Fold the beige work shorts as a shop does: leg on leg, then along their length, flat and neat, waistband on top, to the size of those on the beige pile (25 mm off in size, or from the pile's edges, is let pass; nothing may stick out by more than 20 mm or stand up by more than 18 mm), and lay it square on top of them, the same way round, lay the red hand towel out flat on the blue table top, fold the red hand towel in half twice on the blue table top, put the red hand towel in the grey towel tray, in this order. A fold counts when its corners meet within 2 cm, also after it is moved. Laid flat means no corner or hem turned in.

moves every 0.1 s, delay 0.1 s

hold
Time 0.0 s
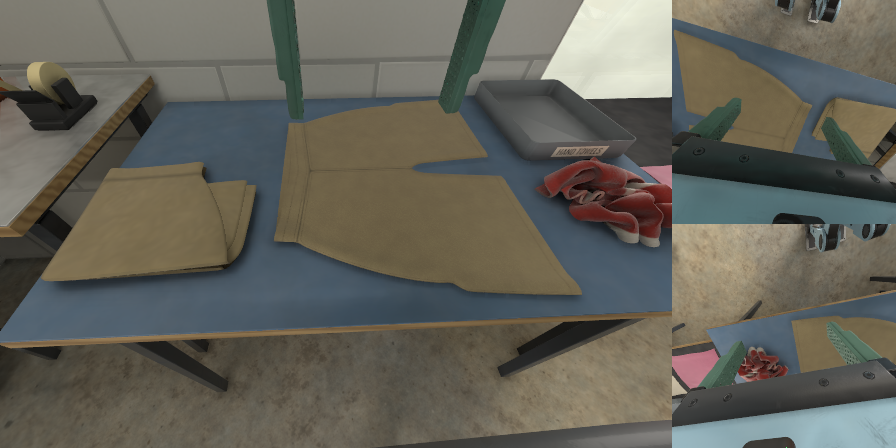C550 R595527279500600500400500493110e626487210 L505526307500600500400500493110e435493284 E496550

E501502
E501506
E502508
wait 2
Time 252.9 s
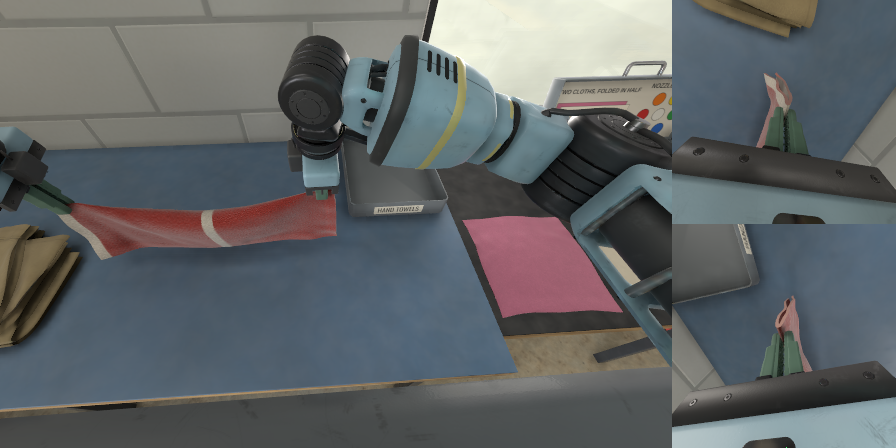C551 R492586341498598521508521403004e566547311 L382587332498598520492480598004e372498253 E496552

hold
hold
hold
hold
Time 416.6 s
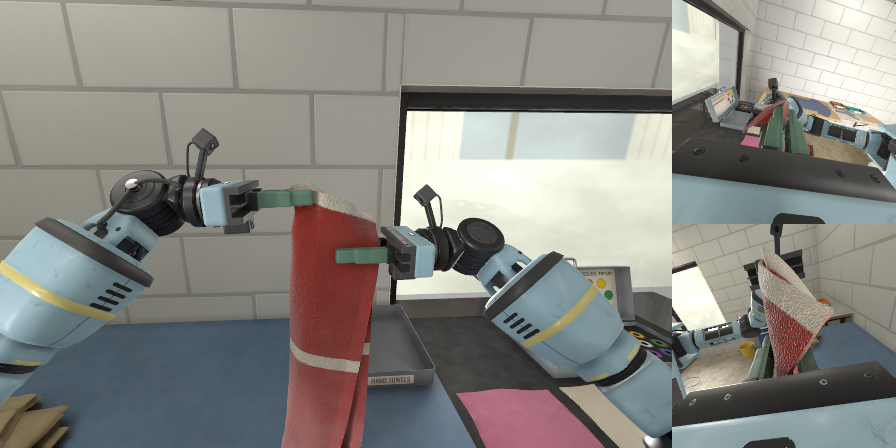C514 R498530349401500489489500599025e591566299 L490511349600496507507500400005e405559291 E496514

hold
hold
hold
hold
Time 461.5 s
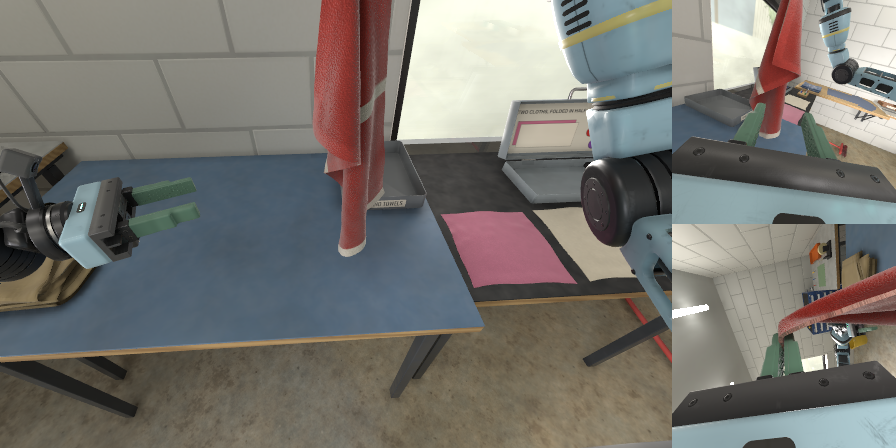C545 R505482351400507505507600503004e579542308 L450557327591500542542500409050e363577239 E496545

hold
hold
hold
hold
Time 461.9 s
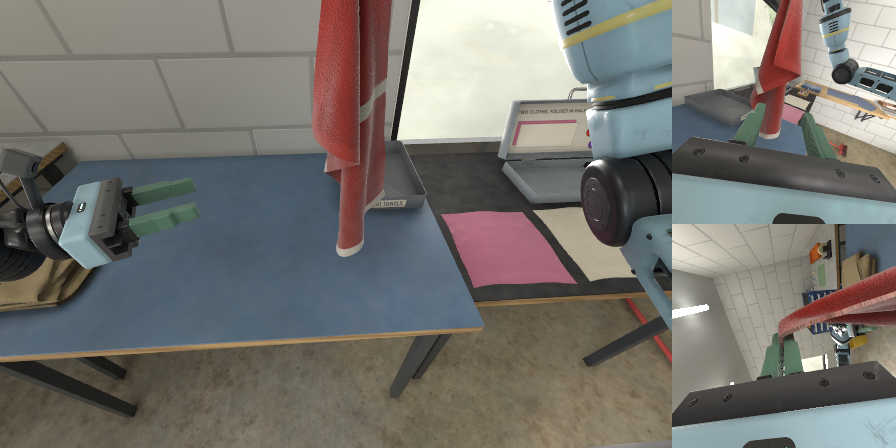C545 R505482351400507505507600503004e579542308 L450557327591500542542500409050e363577239 E496545

hold
hold
hold
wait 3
R500500499500499500500 L501500501500502499500
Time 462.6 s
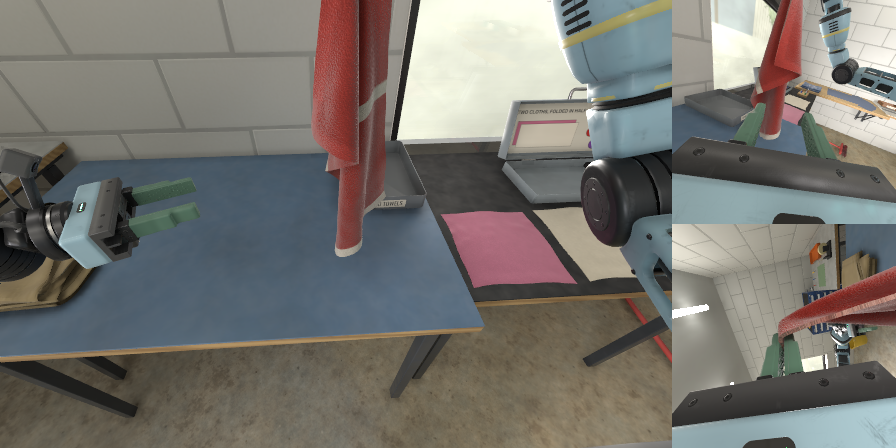C545 R505482351400507505507600503004e579542308 L450557327591500542542500409050e363577239 E496545

R499500498501498500500 L501500502500503499500
R499500498501497499500 L502500503501504498500
R498500497502497499500 L502500504501505498500
R498501496502496499500 L502501504501505498500
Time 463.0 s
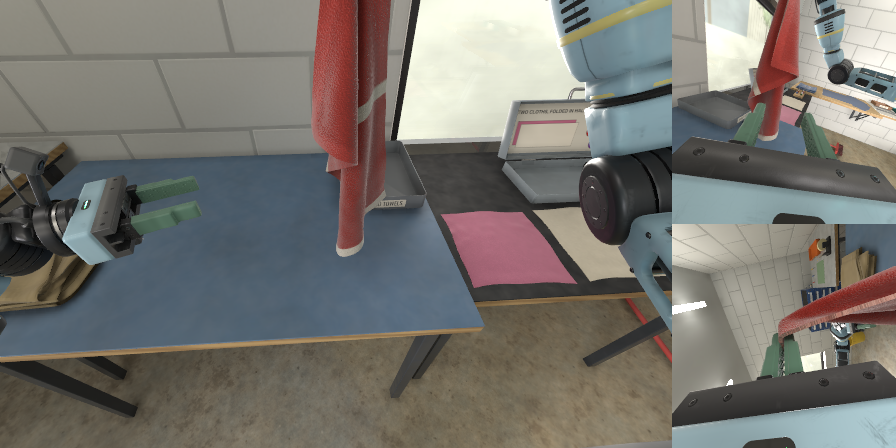C545 R505482350400508502508600505004e578542309 L451557328593497537537500407050e365581242 E496545

R498501496502495499500 L502501504501505498500
R498501496503494499500 L502501504501505498500
R498501495503494499500 L502500504501506498500
R498501494503494499500 L502501505501506497500
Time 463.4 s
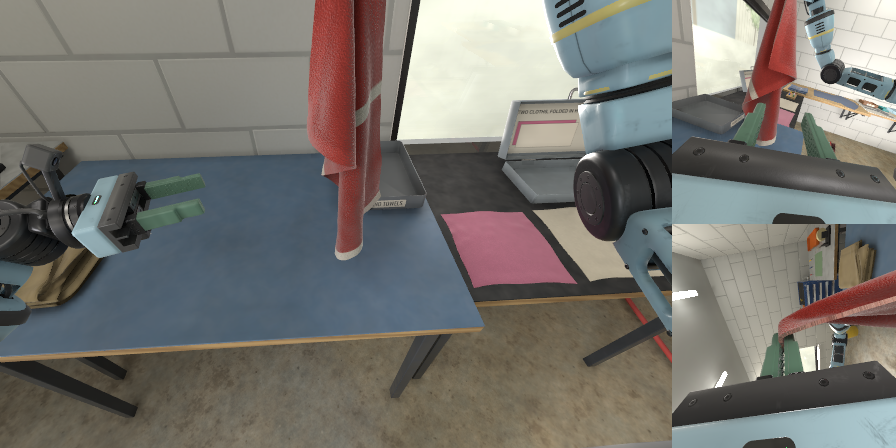C545 R504483348401509495509599509004e577541309 L452558329595494530530500405050e368584245 E496545

R497501494504493499500 L502501505501506497500
R497502494504492498500 L502501505500506497500
R497502494504492498500 L502500505500507497500
R497502493504492499500 L502501505501507497500
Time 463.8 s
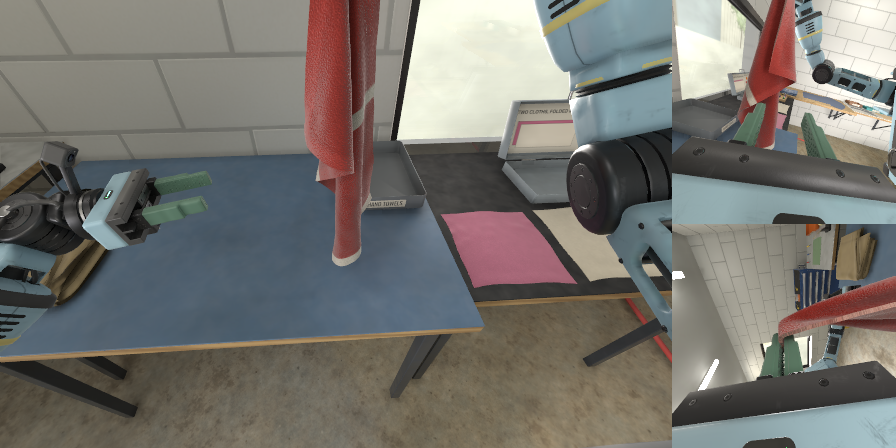C545 R503484346402512485510598515004e574539309 L452558331597490521521499402050e373587251 E496545

R497502493504492499500 L502501505501507497500
R498502493504491499500 L503501505500507497500
R498502493505491499500 L503500505500507497500
R497502493505491499500 L502501506500507497500
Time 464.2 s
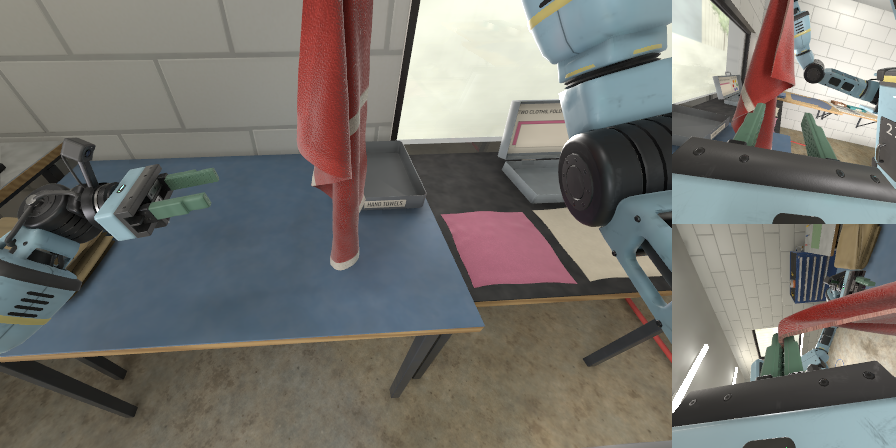C545 R502485343405515473509597522004e570536310 L454559334598485510510500401050e378589257 E496545

R497501493504491499500 L502501506501507497500
R497502493504492499500 L502501505501506497500
R498502493505492500500 L502501505500506497500
R498502493504491500500 L502501505500507497500
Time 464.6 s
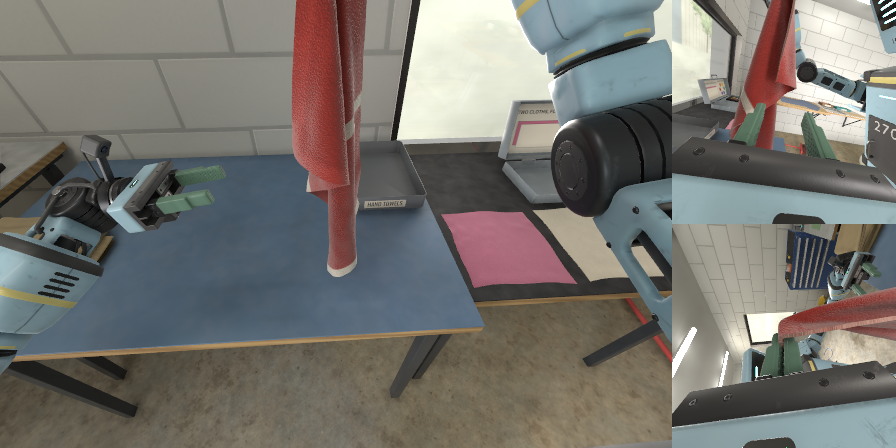C545 R501485340410518462506595531004e565531309 L454559336598480499499500400050e384590264 E496545

R498502494504491500500 L502501505500507497500
R498501494504492500500 L501501505500506497500
R498501494504493500500 L501500505500506497500
R499501494504493500500 L502500504500506497500
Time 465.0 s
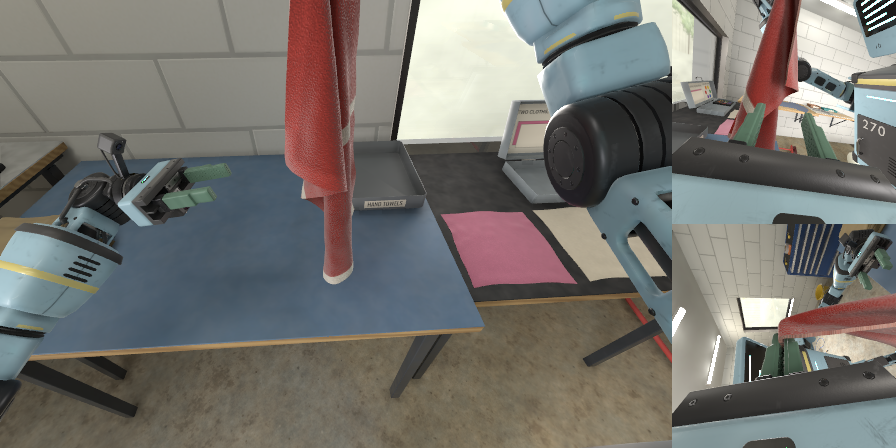C545 R500486337414521453503593536004e562528309 L455559338597476491491500400050e388590268 E496545

R499502495503493500500 L502501504499506498500
R498502496503494500500 L502501504499506498500
R498501496503495501500 L501500504500505498500
R499500496502495501500 L501501504500505498500
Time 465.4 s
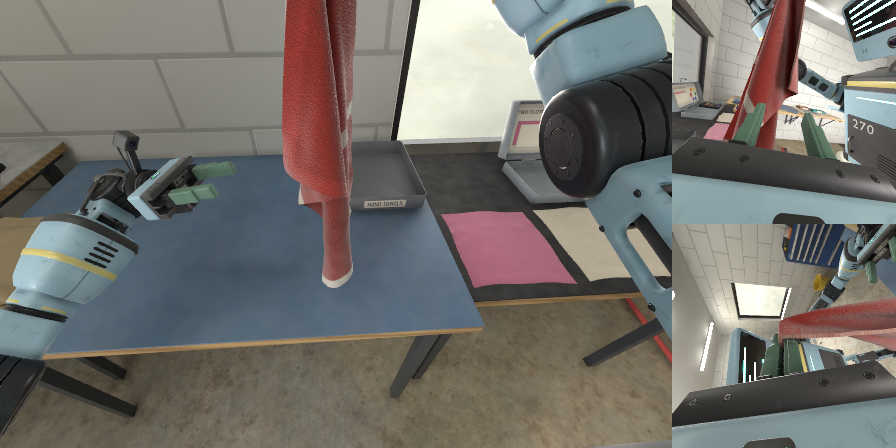C545 R499487336419523446499591541004e559525308 L456560340595473482482500402050e393588274 E496545

R499501497502496500500 L501501504500505498500
R499501498502497500500 L501501504499504498500
R500501498501498500500 L501500503499504498500
R500500499
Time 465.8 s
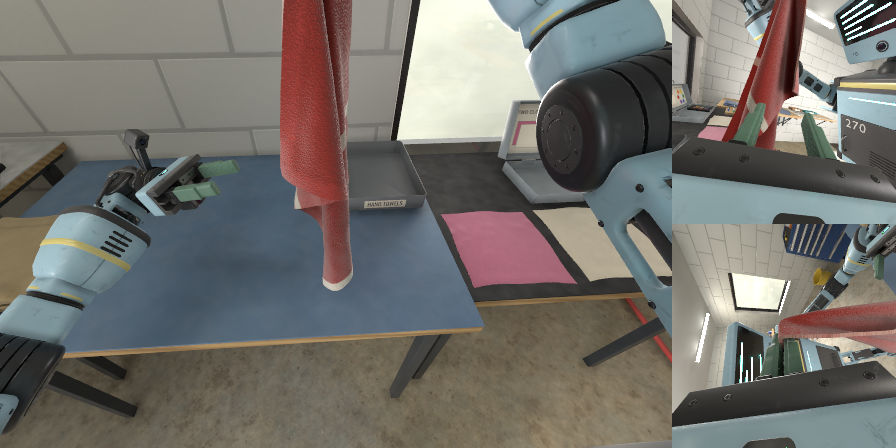C545 R499487334422524442496590543004e557523308 L456560342592470476475500403050e398587278 E496545

hold
hold
hold
hold
